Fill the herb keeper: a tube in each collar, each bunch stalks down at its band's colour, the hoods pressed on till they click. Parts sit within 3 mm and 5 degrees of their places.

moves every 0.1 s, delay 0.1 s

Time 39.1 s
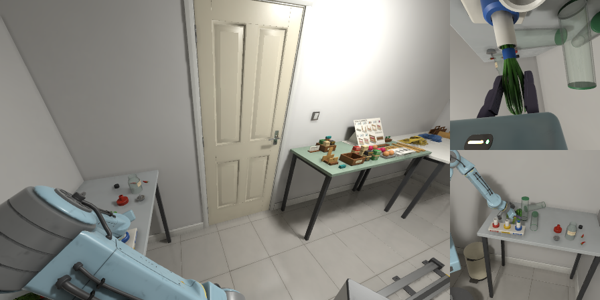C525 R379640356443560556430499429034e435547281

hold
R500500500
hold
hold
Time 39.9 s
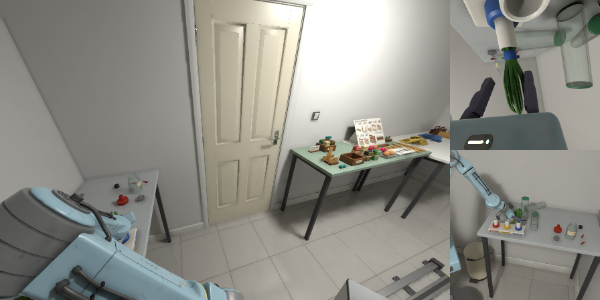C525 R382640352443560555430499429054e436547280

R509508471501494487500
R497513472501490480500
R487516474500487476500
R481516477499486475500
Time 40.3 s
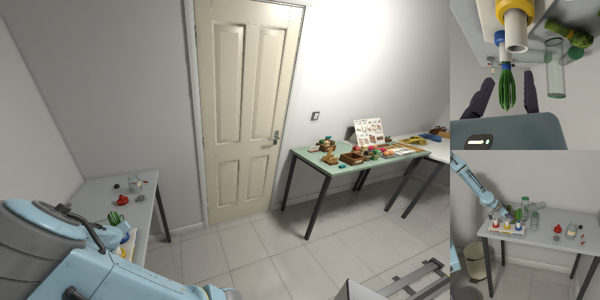C525 R383645339453574548443517419054e439545272

R478513478499485476500
R476510478498485477500
R475508479497485479500
R473506478496484480500
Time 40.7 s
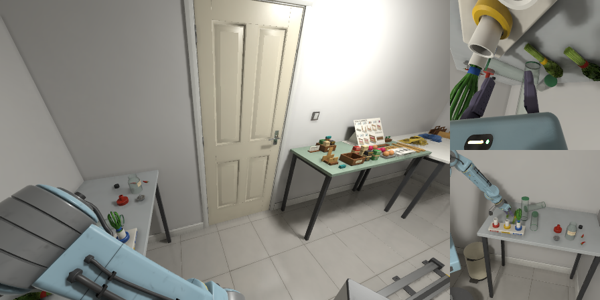C525 R372650329472589537471529409054e437546282

R472505478495484480500
R471505476493483481500
R470506475492482482500
R470505474492481482500
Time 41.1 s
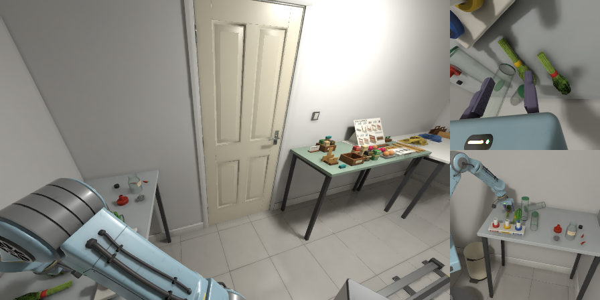C525 R360652319490597523504524403054e428554292

R470505473491481483500
R470505472491481485500
R473504475491482487500
R480503479493486491500
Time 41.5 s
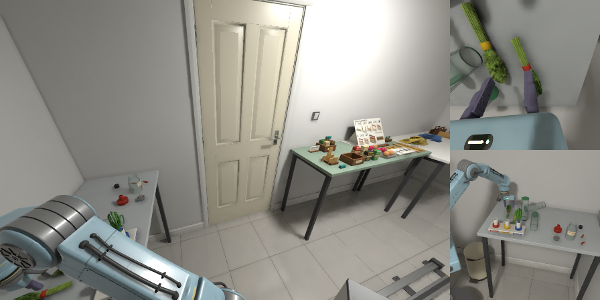C525 R347654307508599510535506407054e416569295

R487502486495491494500
R493500492497495497500
hold
hold
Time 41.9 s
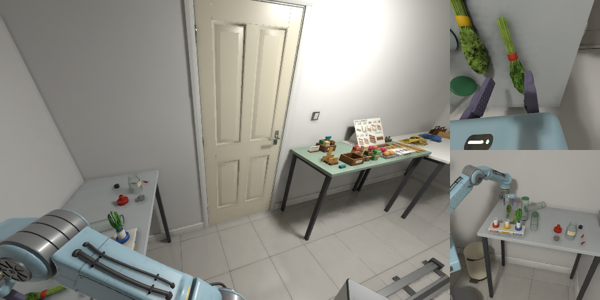C525 R343654303513599506543499410054e412574295

hold
hold
R500500500
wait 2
R497510498500498500500
R494519497500497499500
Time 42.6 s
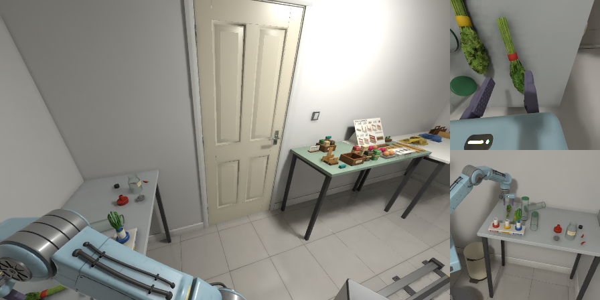C525 R343654303513599506543500410054e411575295

R493522496
R494519497
R495518497
R494519497
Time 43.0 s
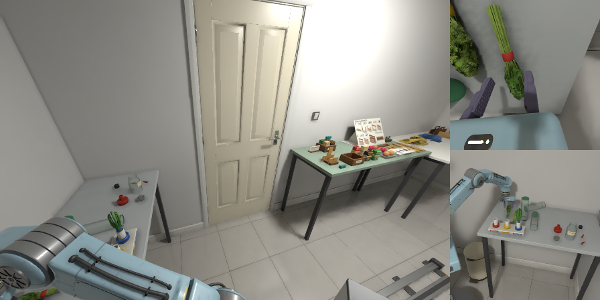C525 R340663302514599506546499411054e407582295

R494516500
R494511503
R496506504
hold
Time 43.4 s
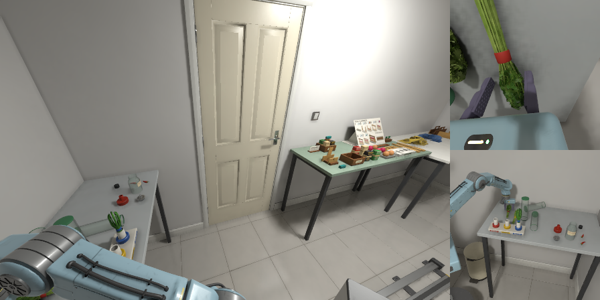C525 R337669302514599506546499411054e405587295

hold
hold
R500500500500500500480
hold
hold
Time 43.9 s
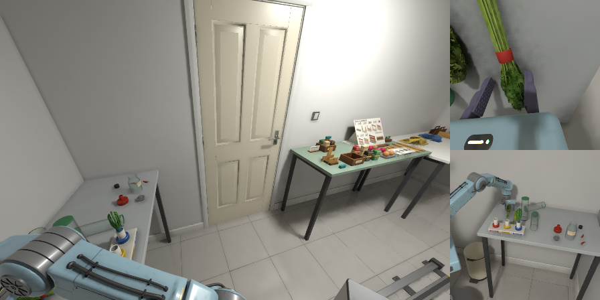C525 R337670303514599506546499411050e405587295

hold
hold
hold
hold
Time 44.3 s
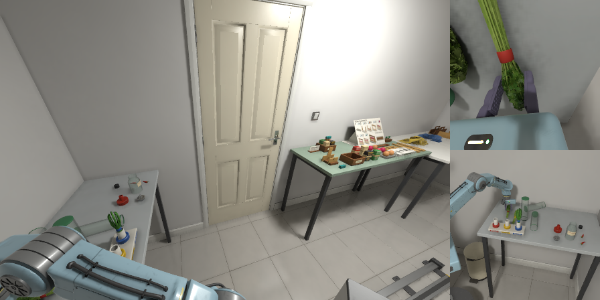C525 R337670303514599506546499411034e405587295

hold
R503487499501503501500
R506474499503507501500
R513467498505516503500
R520468497507525504500
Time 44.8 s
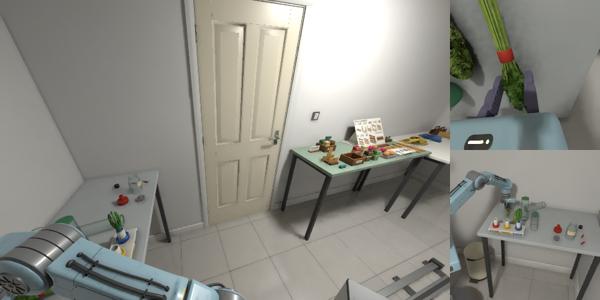C525 R339662302513599508538503408034e409578293

R524467497509529504500
R525469497509530505500
R525472498509530506500
R527474499509530506500
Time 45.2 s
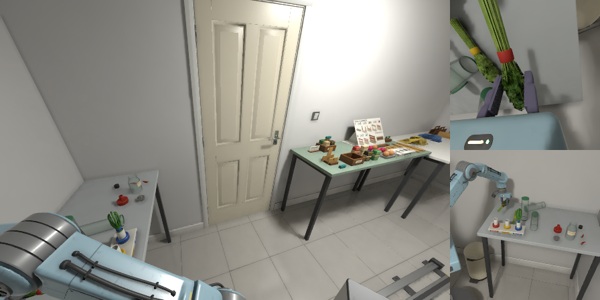C525 R350649301511598515495516401034e419563285

R527477499508530507500
R528479500508530508500
R529480501508530508500
R528483501507529508500
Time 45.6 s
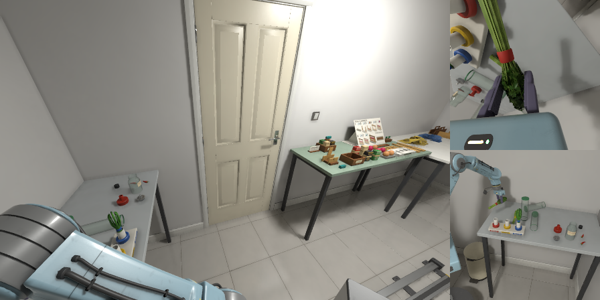C525 R362639301509597523450524417034e430551277

R527486502507529509500
R527488503507528510500
R527490504507527510500
R526491505507526510500
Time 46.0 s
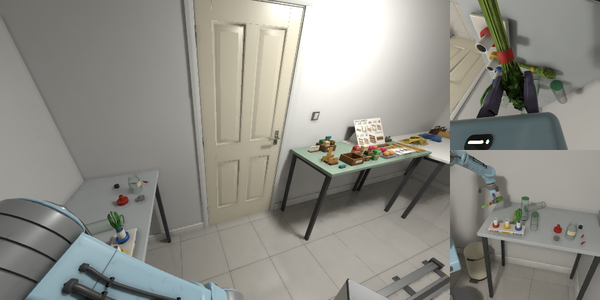C525 R374633302507595530417522449034e441543272

R525493505507527510500
R525494505507526511500
R523495506506524511500
R521495505505522510500
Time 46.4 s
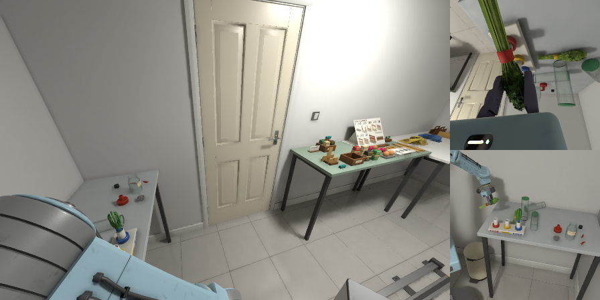C525 R385630304505592538401511487034e450539267

R516497504504517508500
R511498502503511506500
R506499501501506503500
R502499501
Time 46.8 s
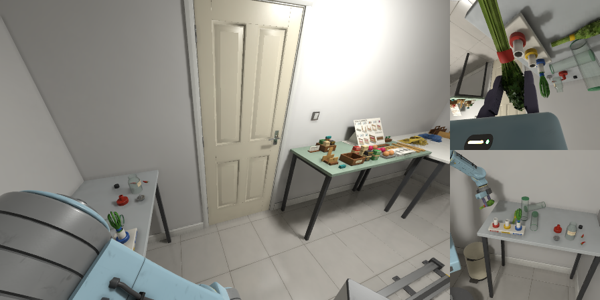C525 R391629305504591542400500509034e454537266

hold
hold
hold
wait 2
R501492509511500499500
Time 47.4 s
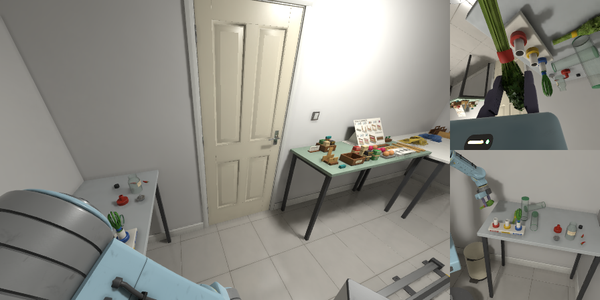C525 R391629305504591542401500510034e454537266

R502484518522500498500
R502481521529500497500
R502481522532501497500
R502483520534501498500
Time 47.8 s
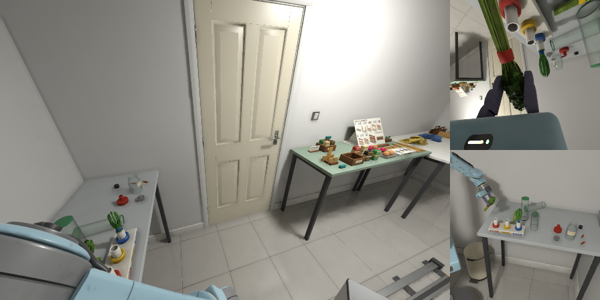C525 R393622314508568573401501510034e452540256

R502487518534500498500
R500494514531500497500
R500504511527500498500
R500521506517500499500
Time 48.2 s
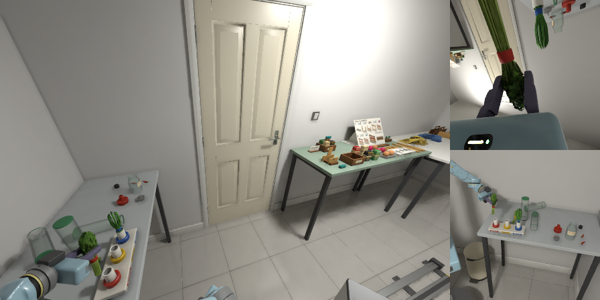C525 R393619321510528595401500511034e441553239

R501534502507500499500
R501538501
R500535500
R500526500
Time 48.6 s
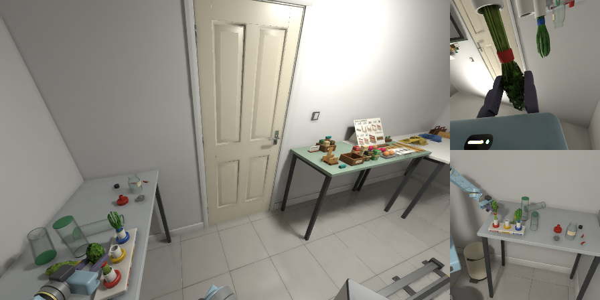C525 R393634322510522597401500511034e431566233

R500519500
R500511500
hold
hold
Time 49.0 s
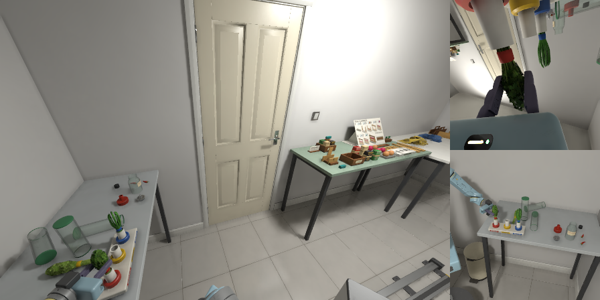C525 R393640322510522597401500511034e428569233

hold
R500499500500500500514
hold
R500500500
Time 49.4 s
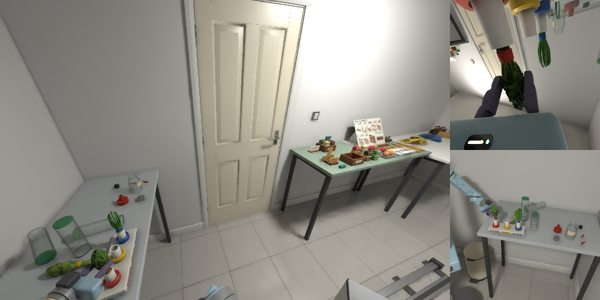C525 R393639322510522597401500511048e428569233

hold
hold
hold
R497500485
R493500470499500499500
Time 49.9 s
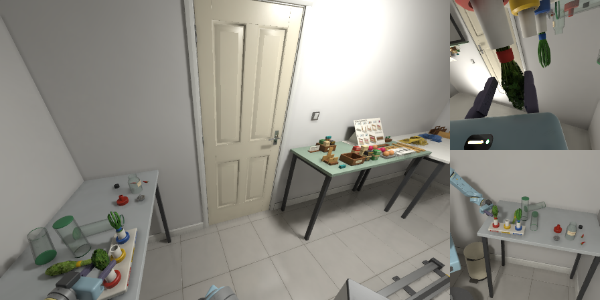C525 R393639321511522597401500511048e429569232

R491502464497499495500
R491505470495499489500
R491507481492498482500
R489508491489496478500
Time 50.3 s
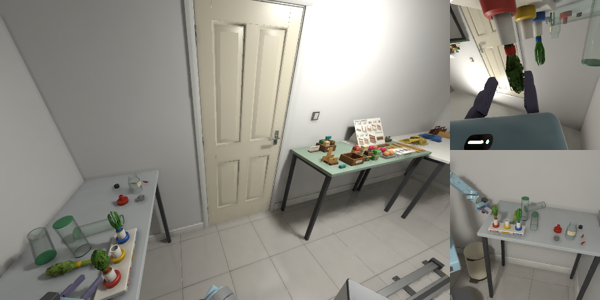C525 R389641307512527596401512509048e431568231

R489509499487495476500
R489510501486495475500
R488508503486494476500
R488507505486492476500
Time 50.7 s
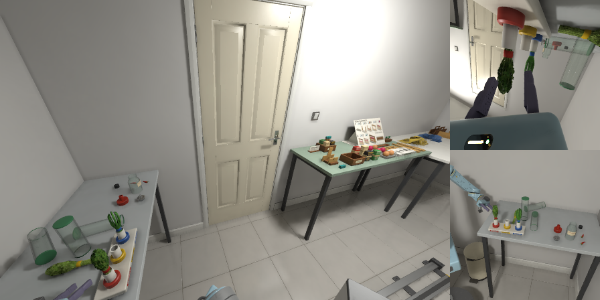C525 R385645307517540590412547496048e427565240

R488506506486491477500
R487505506486491478500
R487503507486491479500
R487503508486490480500
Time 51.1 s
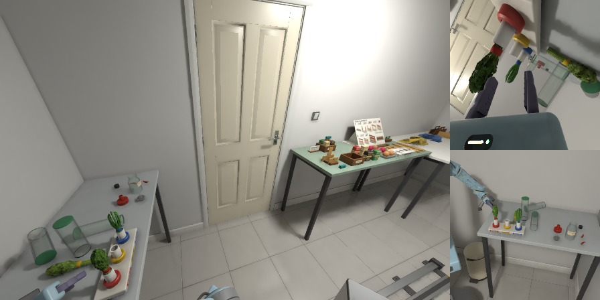C525 R379647309522553582434570473048e423563251

R487503509485489481500
R487503509485489481500
R486504510484489482500
R484505510484488483500
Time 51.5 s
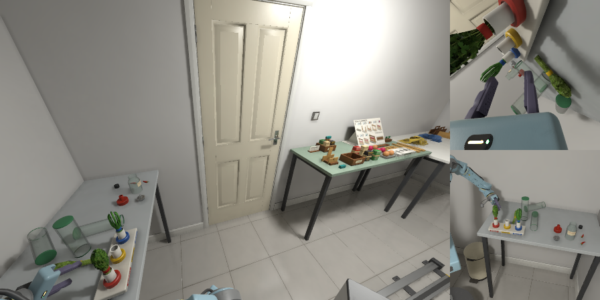C525 R373648313526564572462576447048e420564262

R484505510484488485500
R483505510482488486500
R482506510482489487500
R482507510482489488500
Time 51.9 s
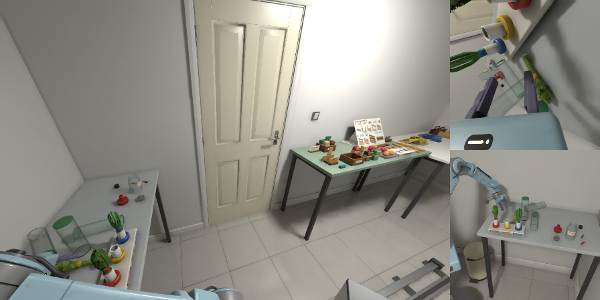C525 R366650317529575559489564424048e416567274

R481508510481488489500
R481507511481488490500
R481507510482488492500
R483507508483489493500
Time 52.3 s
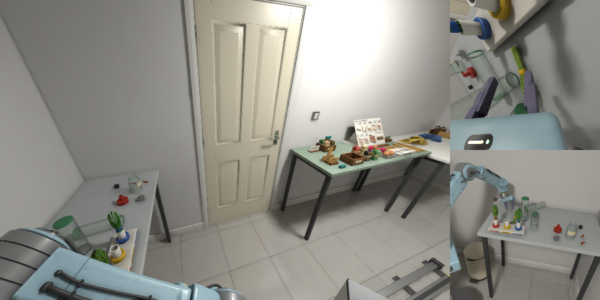C525 R357653322533584542512540409048e411574287

R487505507487491495500
R491504505491494497500
R495502501495497499500
hold
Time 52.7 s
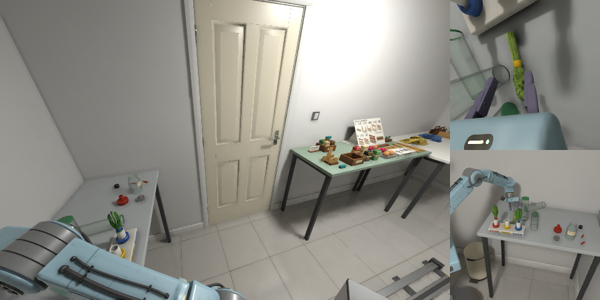C525 R352656324535589530525523406048e408579293

R500500500
R500500500500500500500
hold
hold
hold
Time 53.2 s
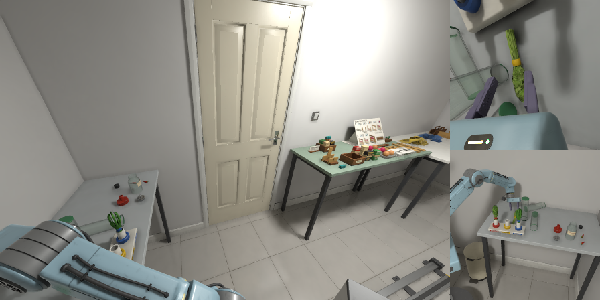C525 R352656324534589530525522406048e408580293

R497510501500497500497
R493520502500495500500
R489528503
R488530504
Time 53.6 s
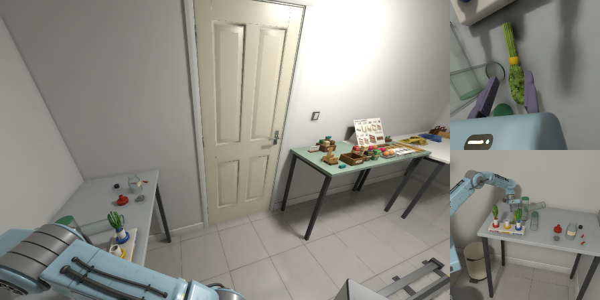C525 R349663325533589531529522407045e406585294

R490524505
R493514505
R497505503
hold
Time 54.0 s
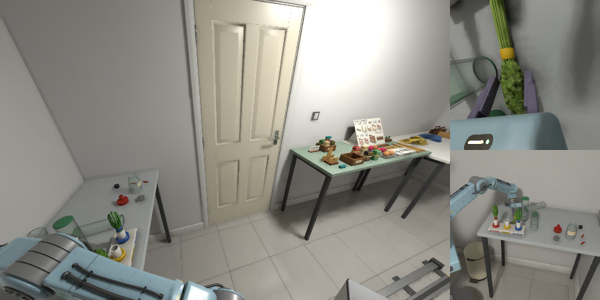C525 R346670327533589531529522407045e403592295

hold
R500500500500500500489
hold
hold
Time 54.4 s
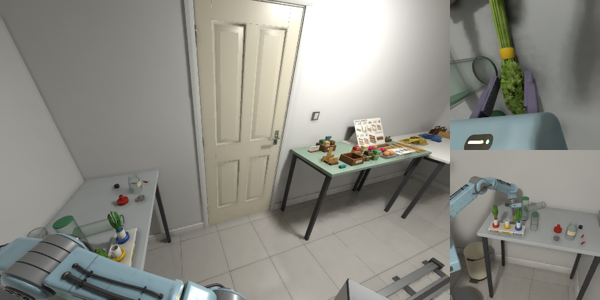C525 R346670327533589531529522407039e403593295

hold
hold
R500500500500500500497
hold
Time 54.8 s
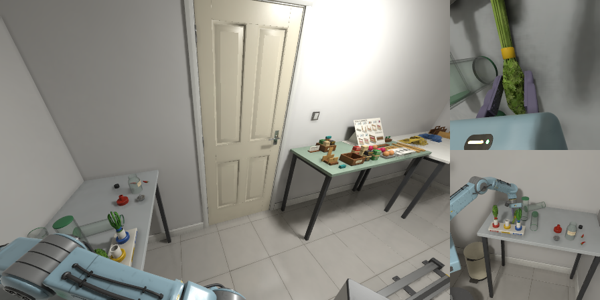C525 R346670327533589531529522407034e403593295

R500500500500500500490
hold
R500498499500500500504
R500488498499499500500
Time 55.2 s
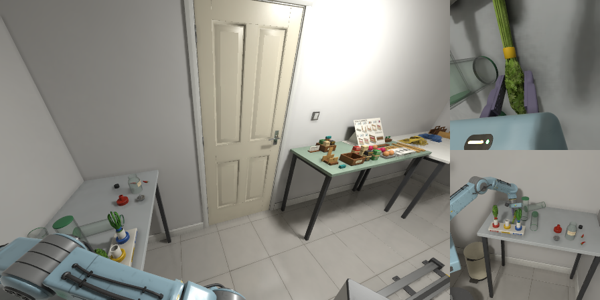C525 R346670327533589531529522407029e403592295

R501475495498498501505
R502464487495497504500
R504458478493494506500
R509457479491492508500
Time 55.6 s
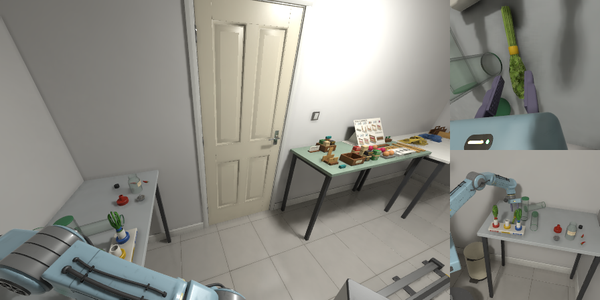C525 R347656321526592527534518407036e409579294

R514460486489493509500
R520464499488494511500
R525471508488494512500
R529478517489495513500
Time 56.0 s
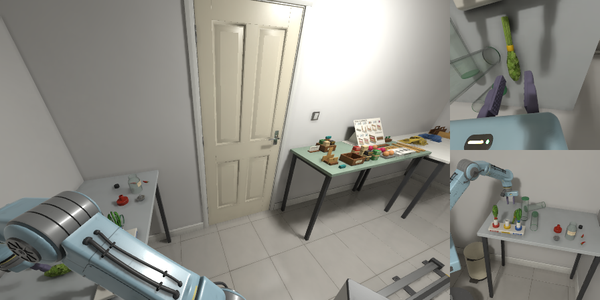C525 R355640319509599513541509409034e425559299

R532482522489496513500
R537484525489496513500
R540486525489495513500
R542489522491495512500
